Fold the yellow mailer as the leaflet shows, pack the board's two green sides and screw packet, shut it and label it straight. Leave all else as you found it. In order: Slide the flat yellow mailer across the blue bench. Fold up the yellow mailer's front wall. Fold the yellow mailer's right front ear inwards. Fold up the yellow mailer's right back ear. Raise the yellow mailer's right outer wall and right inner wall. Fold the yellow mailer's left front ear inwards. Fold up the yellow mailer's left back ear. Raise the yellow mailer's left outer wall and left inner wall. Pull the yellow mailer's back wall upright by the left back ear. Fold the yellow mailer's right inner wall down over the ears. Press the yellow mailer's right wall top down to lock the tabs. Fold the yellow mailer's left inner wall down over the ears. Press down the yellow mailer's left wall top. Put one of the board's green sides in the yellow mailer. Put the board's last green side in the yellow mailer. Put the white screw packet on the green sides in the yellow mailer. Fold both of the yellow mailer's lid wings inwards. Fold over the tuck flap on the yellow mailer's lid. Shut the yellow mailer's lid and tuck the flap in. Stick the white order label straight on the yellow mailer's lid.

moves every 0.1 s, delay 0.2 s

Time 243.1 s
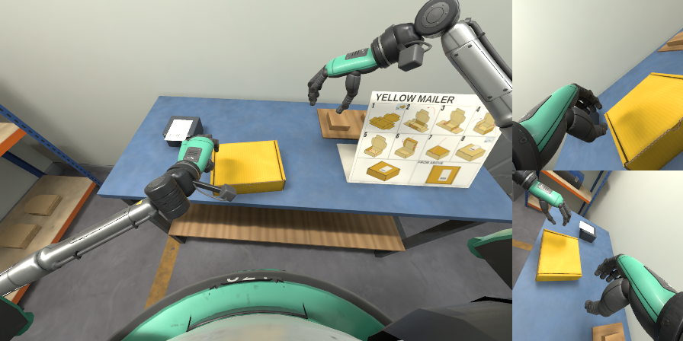C554 R545569354495600504411494546053t515512624i521580625m504580625r487580621l473582609e610554278 L464601337501584555489554417031t515476624i521430625m504429625r487428622l473426609e389578243 E495552

R537471477498503497500t500504500i500495500m500495500r500495500l500496500 L467496512518493498500
R532474480498502498500t500504500i500495500m500495500r500495500l500495500 L467497511517494498500
R525480484498502498500t500504500i500495500m500495500r500495500l500496500 L467497511517494499500
R514489492t500505500i500495500m500495500r500495500l500496500 L468497511517494499500e500501495
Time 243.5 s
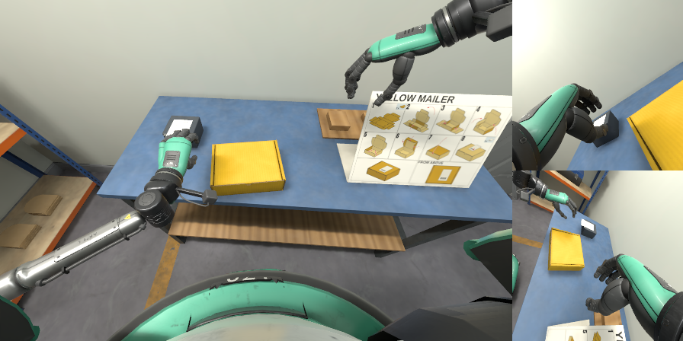C554 R561556345498600502413498549042t515516624i521573625m504574625r487574622l473577609e618545268 L450599342497567574498574432033t515477624i521429625m504429625r487428622l473426609e385575235 E495552

Rt500505500i500495500m500495500r500495500l500495500 L474497510515495498500
Rt500505500i500495500m500495500r500495500 L485498506509497499500
Rt500505500i500495500m500495500r500495500l500495500
Rt500505500i500495500m500495500r500495500l500495500
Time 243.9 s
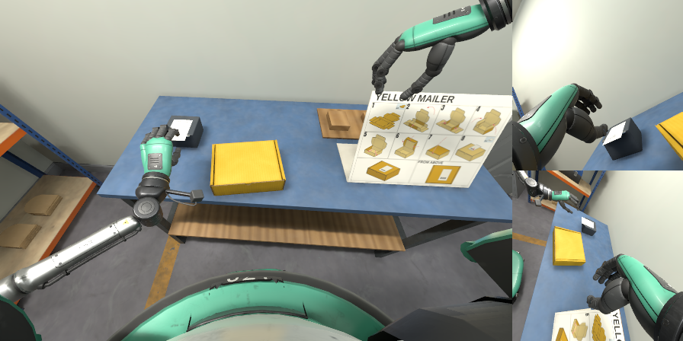C554 R568551340500600500414500550031t515522624i521567625m504568625r487568622l473572609e621540263 L437597347493549587504587451033t515477624i521429625m504429625r487428622l473426609e385575233 E495552

Rt500505500i500495500m500495500r500495500l500495500
Rt500505500i500495500m500494500r500495500l500495500
Rt500505500i500495500m500494500r500495500l500495500
Rt500505500i500495500m500494500r500495500l500495500 B501504498
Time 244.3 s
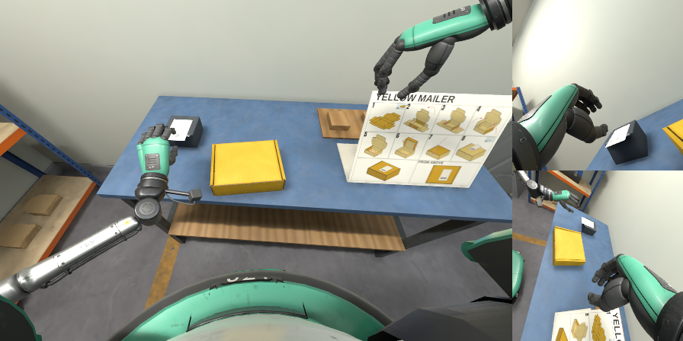C554 R568551341500600500414500550019t515527625i521561625m504562626r487562622l473565609e621540264 L436597347492546588504589454033t515477624i521429625m504429625r487428622l473426609e385575232 E495552

Rt500505500i500494500m500494500r500495500l500495500 B503515491
Rt500505500i500494500m500494500r500495500l500495500 B506530481
Rt500505500i500495500r500495500l500495500 B508544472
Rt500505500r500497500l500495500 B510552466
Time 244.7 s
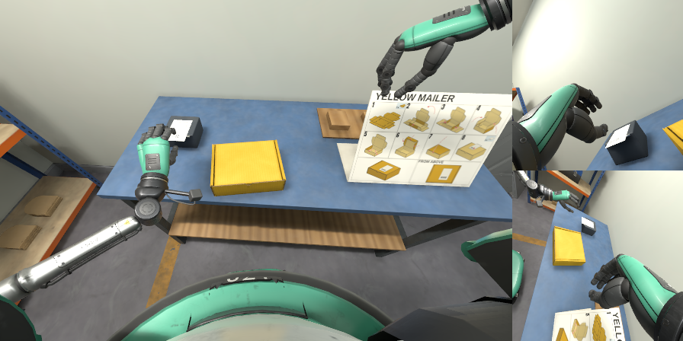C554 R568551341500600500414500550007t515533625i521555626m504555626r487556622l473559609e619540264 L436596347491546588504589454033t515477624i521429625m504429625r487428622l473426609e384575232 E495552

Rt500506500 B511554465
Rt500506500 B511550468
Rt500505498i500497498m500499499 B508541474
Rt501510496i500494497m500497498 B505527482
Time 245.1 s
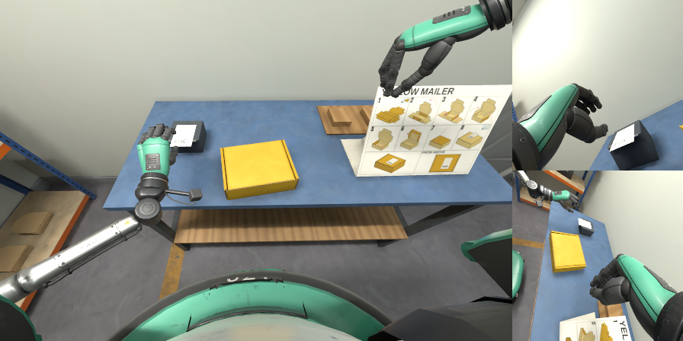C554 R568551341500600500414500550000t515538625i521551626m504551626r487551622l473554609e619540262 L436597347491546588504589454033t515477624i521429625m504429625r487428622l473426609e383575234 E495552

Rt500504498i500496498m500499499
Ri500497499
hold
hold
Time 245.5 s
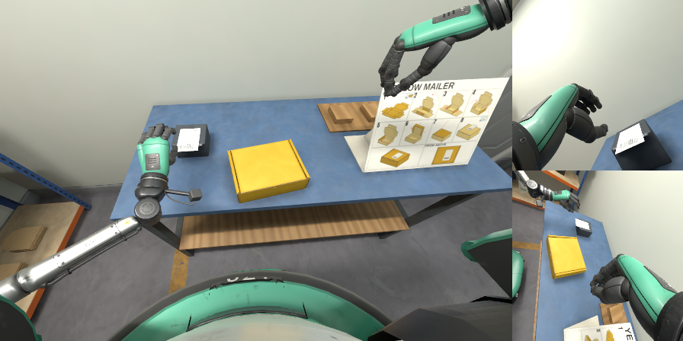C554 R568551341501600500414501550000t515542624i521551625m504549625r487551622l473553609e623540263 L437597347492547588505588454033t515477624i521429625m504429625r487428622l473426609e387575232 E495552

hold
hold
hold
hold
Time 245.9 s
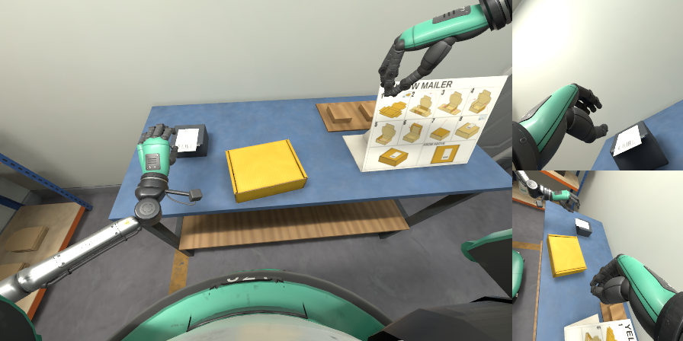C554 R568551341500600500414500550000t515541624i522551626m504550625r487551622l473553609e620540263 L436596347491546588504589454033t515477624i521429625m504429625r487428622l473426609e385575232 E495552

hold
hold
hold
R499496500 L499496500e505504493
